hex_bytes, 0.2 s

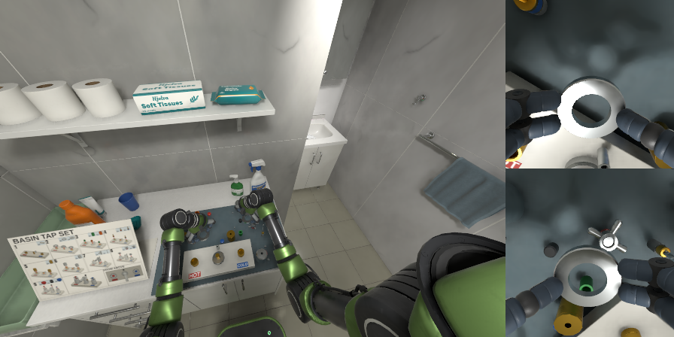R -23 783 453, 1 100 1, 85 0 -52, 44, tips 0 -30 129, 12 31 131, -12 31 131. L -242 802 373, 0 100 1, 76 0 65, 44, tips 0 30 128, 12 -31 131, -12 -31 131. Base. Camera 1792, 0 69 72, 100 0 0

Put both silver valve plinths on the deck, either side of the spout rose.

5D78A38057F07F973BC4A80080080080080080080080080067264A7E6800800800C48800800800800800800800800800800800800
